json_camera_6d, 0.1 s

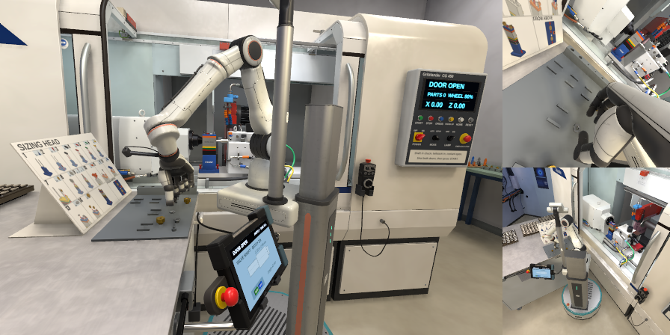R -279 133 878, 9 99 12, -12 -11 99, 22, tips 24 36 155, 24 97 157, 9 61 106, -14 57 94, -30 55 85. Base. Camera 1273, 4 -98 -20
{"arm": {"position": [-0.279, 0.133, 0.878], "rotation": [-0.989, 0.099, -0.110, -0.120, -0.112, 0.986], "gripper": 0.022, "thumb": [0.024, 0.036, 0.155], "index": [0.024, 0.097, 0.157], "middle": [0.009, 0.061, 0.106], "ring": [-0.014, 0.057, 0.094], "little": [-0.030, 0.055, 0.085]}, "base": [0.000, 0.000, 0.000]}

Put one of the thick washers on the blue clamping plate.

{"arm": {"position": [-0.279, 0.140, 0.876], "rotation": [-0.992, 0.029, -0.126, -0.129, -0.191, 0.973], "gripper": 0.018, "thumb": [0.024, 0.039, 0.154], "index": [0.024, 0.093, 0.156], "middle": [0.008, 0.061, 0.105], "ring": [-0.014, 0.057, 0.093], "little": [-0.029, 0.055, 0.085]}, "base": [0.000, 0.000, 0.000]}
